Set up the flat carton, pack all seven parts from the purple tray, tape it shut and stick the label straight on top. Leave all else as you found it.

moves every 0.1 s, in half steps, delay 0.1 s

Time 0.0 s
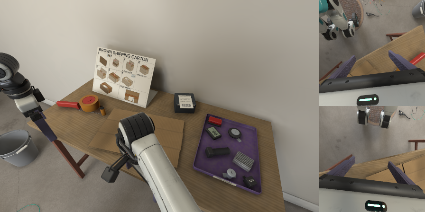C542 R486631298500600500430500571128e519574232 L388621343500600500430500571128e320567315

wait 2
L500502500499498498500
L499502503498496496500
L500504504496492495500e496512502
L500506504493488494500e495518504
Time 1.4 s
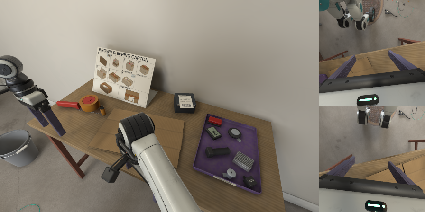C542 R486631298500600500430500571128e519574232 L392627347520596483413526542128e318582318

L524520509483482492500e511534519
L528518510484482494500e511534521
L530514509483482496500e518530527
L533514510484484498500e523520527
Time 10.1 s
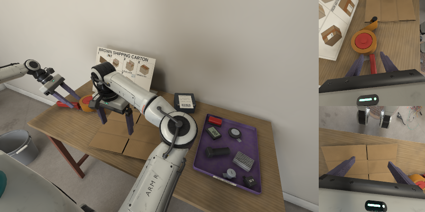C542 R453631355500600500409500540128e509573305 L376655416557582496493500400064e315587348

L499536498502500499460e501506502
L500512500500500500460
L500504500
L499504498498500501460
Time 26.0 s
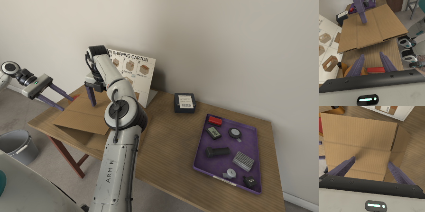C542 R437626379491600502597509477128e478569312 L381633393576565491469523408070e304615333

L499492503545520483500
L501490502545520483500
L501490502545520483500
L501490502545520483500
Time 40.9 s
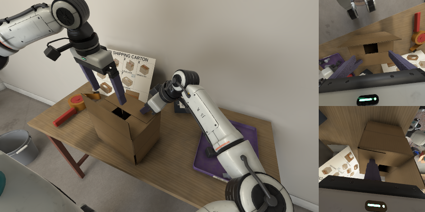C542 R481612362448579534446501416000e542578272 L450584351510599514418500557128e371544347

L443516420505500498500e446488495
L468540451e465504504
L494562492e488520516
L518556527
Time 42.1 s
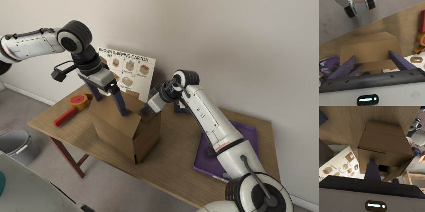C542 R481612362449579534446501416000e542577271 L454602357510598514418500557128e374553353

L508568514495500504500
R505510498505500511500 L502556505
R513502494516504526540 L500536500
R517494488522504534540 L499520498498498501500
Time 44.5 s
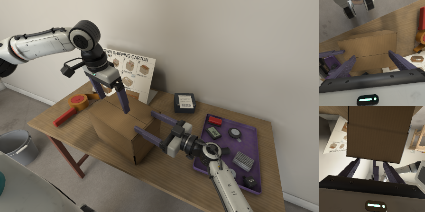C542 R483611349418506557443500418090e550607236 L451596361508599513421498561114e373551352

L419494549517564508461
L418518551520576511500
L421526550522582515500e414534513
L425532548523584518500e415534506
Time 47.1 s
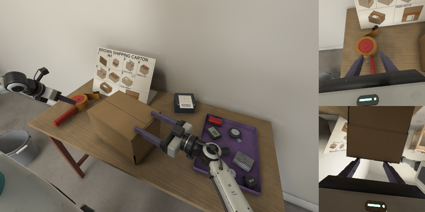C542 R483611348418506556444500417090e550607236 L376638405519582554594500466064e299591331

hold
L496540502500508500500
L492576501500514500500
L494586501500512500500
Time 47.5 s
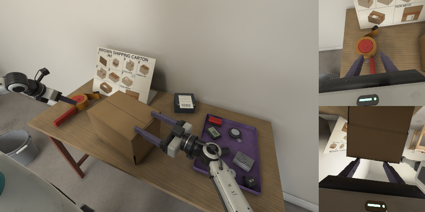C542 R483611348418506556444500417090e550607236 L375644405521582553593500462064e297593329

L498578501
L501558502
L501538502
L501518502
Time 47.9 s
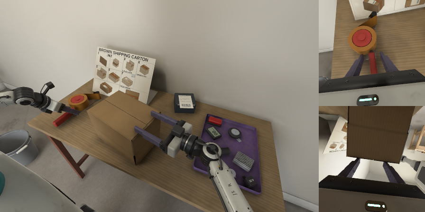C542 R483611348418506556444500417090e550607236 L375658405524582552591500459064e297594328

hold
hold
L501502502498500501460
L501502502498500501460
L503502501500500500460
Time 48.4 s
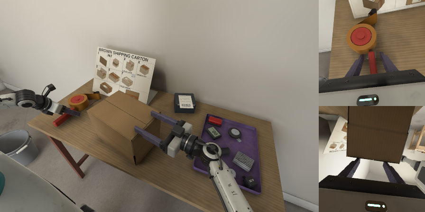C542 R483611348418506556444500417090e550607236 L375659405523582552591500459064e297594328

hold
hold
L501502502500500500460
L501502502500500500475
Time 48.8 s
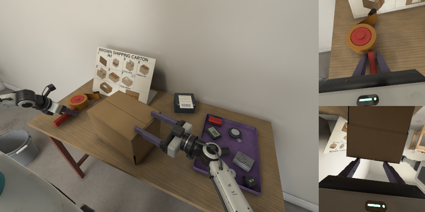C542 R483611348418506556444500417090e550607236 L375659405523582553591500459022e297594328

hold
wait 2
L505450502499498498500
L513396499498494495500
L530368493499486487500
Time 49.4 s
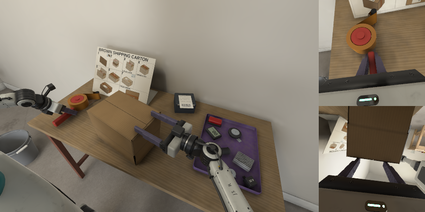C542 R483611349418506556444500417090e550607236 L375653404523583551592498461022e297593329

L541372484497478479500
L554378479493468470500e519474522
L563384475489458461500e524466529
L572390471486450454500
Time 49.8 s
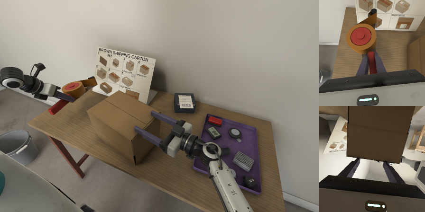C542 R483611349418506556444500417090e550606236 L384626400527581551596480481022e301588334

L580396467484444448500
L583402466481444447500
L586406462479446446500
L590410461478446444500
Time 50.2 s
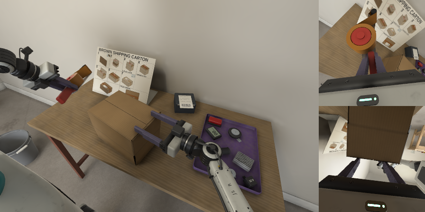C542 R483611349418506556444500417090e550607236 L403602391536577553576443531022e311579343

L592414460476446445500e557446532
L593418457474446446500e562442527
L595420457472448447500e569442524
L597424458470448446500e574444520
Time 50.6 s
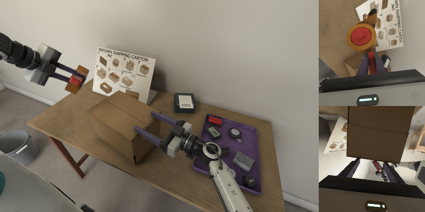C542 R483611349418506556444500417090e550607236 L421586382544572554534431564022e325567350

L596426456468450446500e575444513
L598430455468452446500e579444507
L602432453467452445500e583446501
L604438453463452444500e585448494
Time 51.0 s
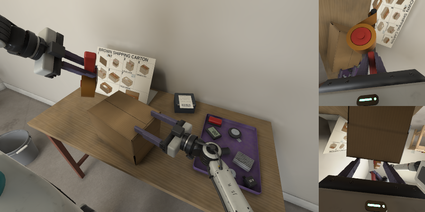C542 R483611349418506556444500417090e550607236 L442570372551566555479448583022e343554352

L603442451461454445500e586452487
L605446450461456445500e589458483
L607454449459456446500e591462478
L607472451461460451500e589470474
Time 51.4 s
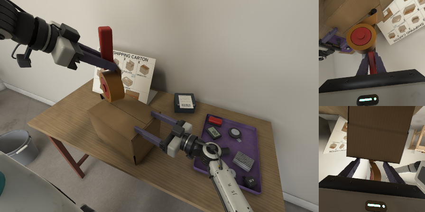C542 R483611349418506556444500417090e550607236 L465558361558560555437491577022e363545348

L607494451466468456500e587480475
L604522453471474464500e584494478
L592542456477482473500e578504483
L556534473486490484500e546506491
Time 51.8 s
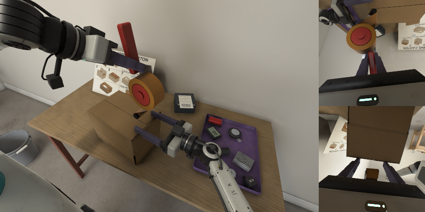C542 R483611349418506556444500417090e550607236 L488559349562555556424528558022e382542343

L519512494
hold
hold
hold
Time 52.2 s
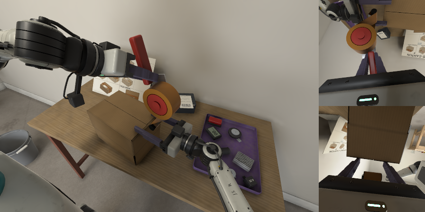C542 R483611348418506556444500417090e550606236 L492561347563554555423534555022e384543342

hold
L501502506
hold
L502500504499500498500
hold
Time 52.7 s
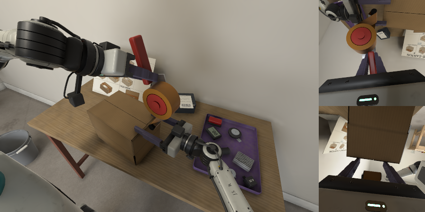C542 R483611348418506556444500417090e550606236 L492562347564554555424534555022e384543343

hold
L501536502501500502500
L500572500503500503500
L502588499503500503500
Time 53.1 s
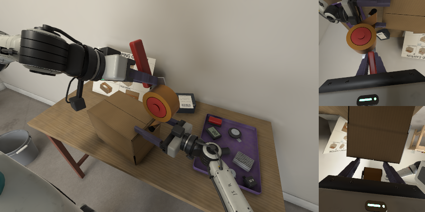C542 R483611348418506556444500417090e550606236 L492569347563553557423532555022e385545345

L500580500502500505500e508516509
L493556505507500512500
L488530512512500517500
L491512508507500512500
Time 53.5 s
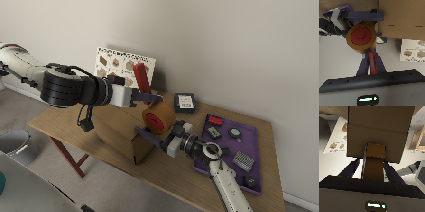C542 R483611348418506556444500417090e550607236 L491582347559554559421523557022e386547345

L493504510
L490486511502500504500
L488470512501500502500
L487462515500498500500
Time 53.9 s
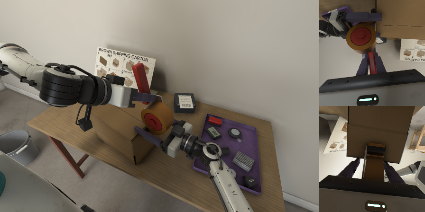C542 R483611348418506556444500417090e550607236 L490579348560555558422526557022e384547346

L487462515500498500500
L487462515500500500500
L487462515500500500500
L484472518500498500500e481488495
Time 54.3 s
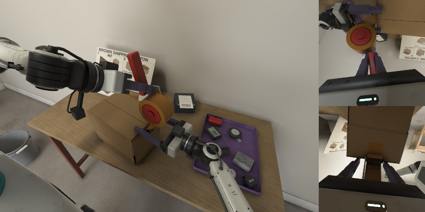C542 R483611348418506556444500417090e550607236 L488570350563554556423531556022e380546347

L480482520499498498500
L473494523498500496500
L466504528495500493500
L455510537495498493500
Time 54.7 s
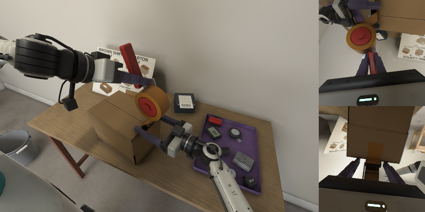C542 R483611348418506556444500417090e550607236 L483568353566552555425538554022e372548350

L446516546496500495500
L439520551492500492500
L434524555490500491500e411544521
L431524556490500491500e409544511
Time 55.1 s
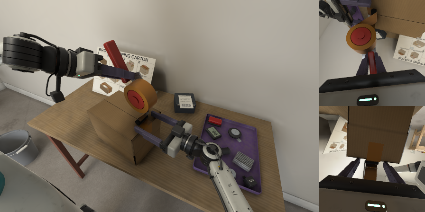C542 R483611348418506556443500418090e550606236 L470569362571548551430549552022e355557355

L428526555490498493500
L428526555490498493500
L431526556490500493500
L431524556492500492500
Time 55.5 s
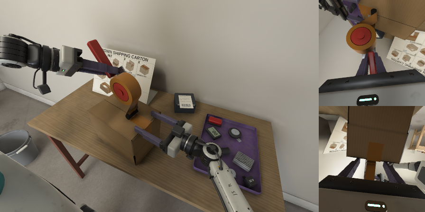C542 R483611348418506556443500418090e550606236 L454572373576544547436561547022e334569355

L429524557492500492500
L431522556492500492500
L431522556492498492500e431538462
L431522556492498491500e435532456
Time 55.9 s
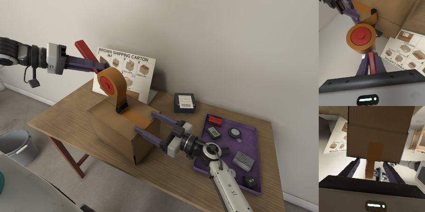C542 R483611348418506556443500418090e550606236 L439575385581539544443571542022e317580348

L431522556492500491500
L431524556492500491500
L432526554491498489500
L432526554491498489500
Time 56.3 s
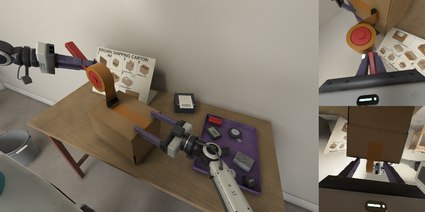C542 R483611348418506556443500417090e550607236 L423578396585533540452580535022e305588339

L432524554492498491500
L435516552496498495500
L444510546
L469518529
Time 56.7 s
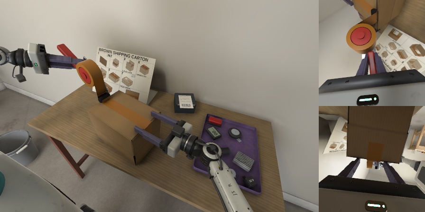C542 R483611348418506556443500418090e550607236 L409582406587531539456584531022e300591333

L495522509
L515516494
L522514486
L519520489
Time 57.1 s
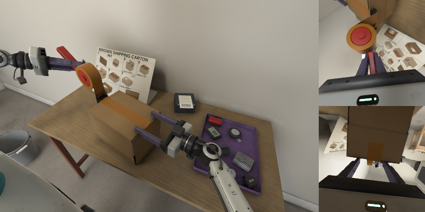C542 R483611348418506556443500418090e550607236 L409587406585532541453582533022e299591332

L515528494
L510532498
R503538501 L513528494496502495500
L526506484502502505500
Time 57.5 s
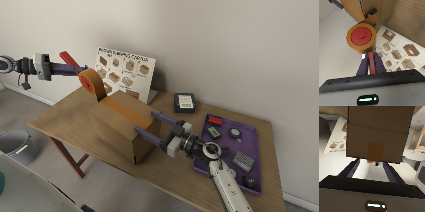C542 R483611349418506556444500417090e550607236 L410593406585532541453582533022e298592330

L541482473512502517500
L547468468513502520500
L547466468513504520500e531476537
L547466468515504520500
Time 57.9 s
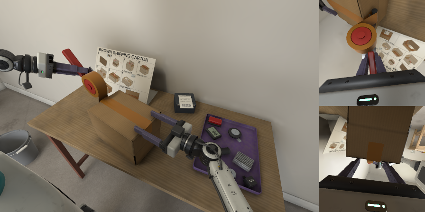C542 R483611349418506556444500417090e550606236 L417589401577543546438565543022e304589337

L543468473514502518500
L516470491509502511500
L491466510504504505500
L490442511501502502500
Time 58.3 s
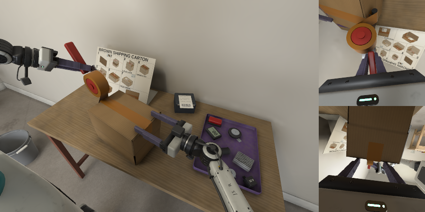C542 R483611348418506556444500417090e550606236 L419582398572548550431553550022e309585342

L503416503504500505500
L515402494504498505500
L515408494506498504500e542450521
L510444498e523466507
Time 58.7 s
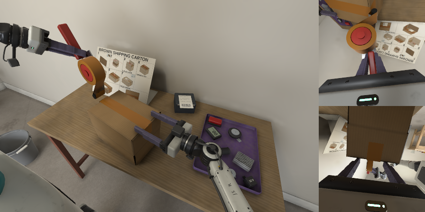C542 R483611348418506556444500417090e550606236 L421563398570550551428547551022e317576347

L503482503
L500500504499500498500
hold
R503532501 L495500502497500499500
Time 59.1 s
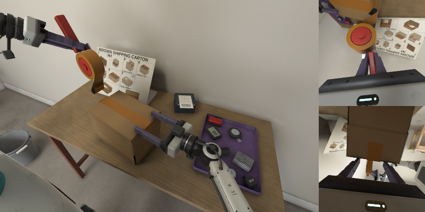C542 R483611348418506556444500417090e550607236 L421561397570550552428547551022e317574347

R503512501 L451506513487496495500
R506488499 L404514520472490490500
R521456489 L385534516454484485500
R535434476 L392558502442478482500
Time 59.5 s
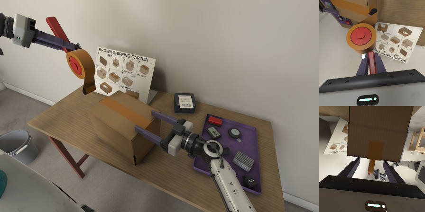C542 R485607348418510556443500418090e550604235 L404565400570555545429560536022e310579342

R528458479 L401578493436474482500
L408590490433472486500
L414598487432470488500
L420602482431468493500
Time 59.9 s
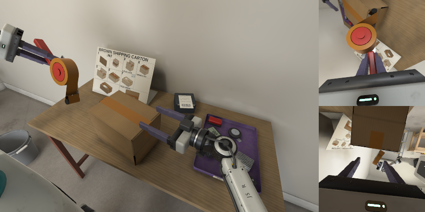C542 R489601345418511556443500418090e551601232 L383584398569566529434574487022e301587333

R500500500 L425604478432466495500
L431606476434464498500
L435610476433464501500
L442612473434462505500
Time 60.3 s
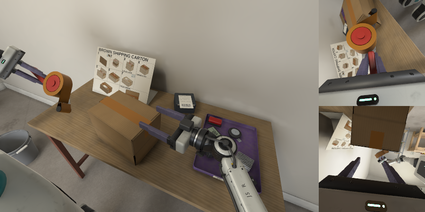C542 R489601345418511556443500418090e551601233 L368608393565576511446555436022e296591326

L452616471436460508500
L461618467439462509500
L480616465448466510500
L497614464458472509500
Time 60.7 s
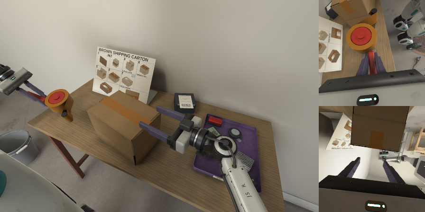C542 R489601345418511556443500418090e551601233 L360637386557582492470511405022e294593322

L511608469473482508500
L516598476484490503500
L511576486
L503552497499498498500
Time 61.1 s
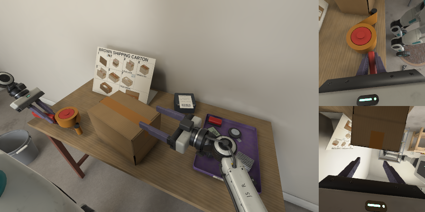C542 R489601345418511556443500418090e551601233 L362656381555582486477499403022e294594322

L500524500
L500506500
hold
hold
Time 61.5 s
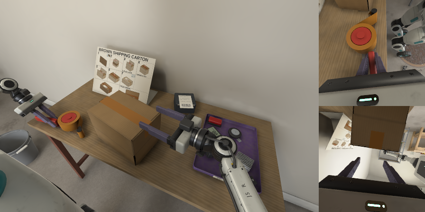C542 R489601345418511556443500418090e551601233 L362659381556582487477500403022e294594322

hold
hold
L499496498
L498496496
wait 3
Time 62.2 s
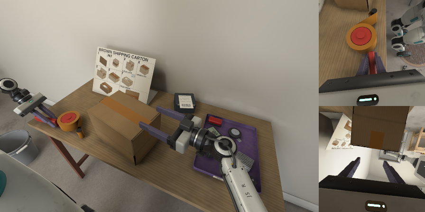C542 R489601345418511556443500418090e551601233 L362659381556582487477500403022e294594322

L502500499500500500532
hold
hold
hold
hold
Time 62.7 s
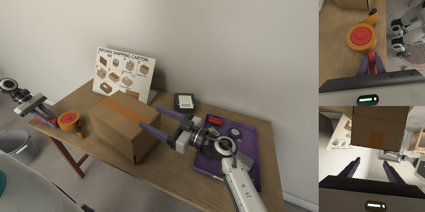C542 R489601345418511556443500418090e551601233 L362659381556582487477499403043e294594322

hold
hold
hold
L500476500
L500424500
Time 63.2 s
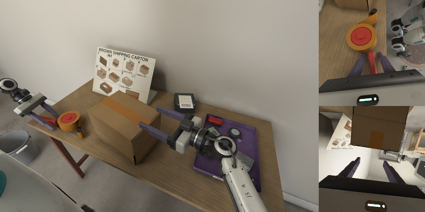C542 R489601345418511556443500418090e551601233 L362657381556582487477500403054e293594322

R503494497500500500481 L519398503498502496460
R509484490 L557416510496504491460
R515496485498500496500 L595448517493506479460
R520532480496502495500 L620470520487510466500
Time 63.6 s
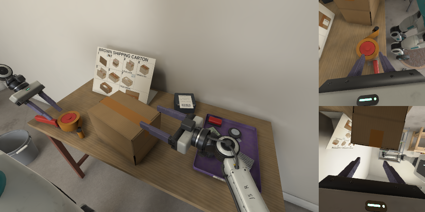C542 R490600343418512556443500418084e550600231 L373639383561577483475499403046e297594328

R520564480495502493500 L631482519485512456460
R513578485495500493500 L634486518484512453476
R505580491495500493500 L634488516484510453500e564532566
R501582497495502493500 L632490517486508454500e571540563
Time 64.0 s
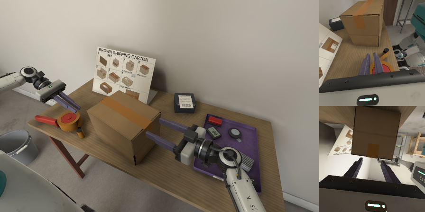C542 R493615340419518557442500418071e550601227 L402636387581550468465497406002e310600344

R495580502497502493500 L630494513488508457500e578558553
R486578508498502495500 L631500504488506464500e581576541
R482562510497500497500 L604502498492502473500e565570524
R492532506 L551502497497500488500e532538508
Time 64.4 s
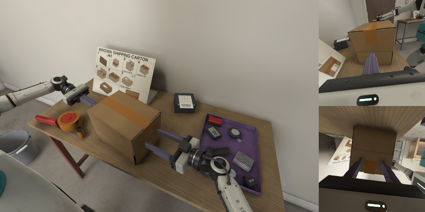C542 R491632341420522557442500419071e550605229 L430635388589523460459500409000e327614353

hold
L498500501
hold
hold
hold
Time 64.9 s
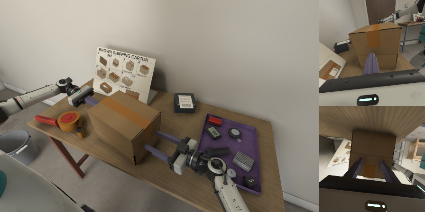C542 R491632341421522557442500419071e550605229 L430635388589523461460500409000e327615353

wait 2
R492502508 L513504490
R485504515 L528506479e505520496
R481502517 L531504480e506524493
R480496513 L523498483e505516496
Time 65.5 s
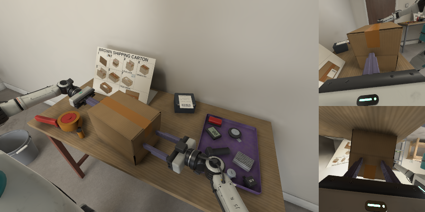C542 R489633344421522557442500419071e550607232 L434636385589523461460500408000e328618352

R485480511501502497500 L518480486e504508498
R484464509507502495500 L518462481
R485460505517502484500 L516460478499504498500
R484464503527502473500 L515464474
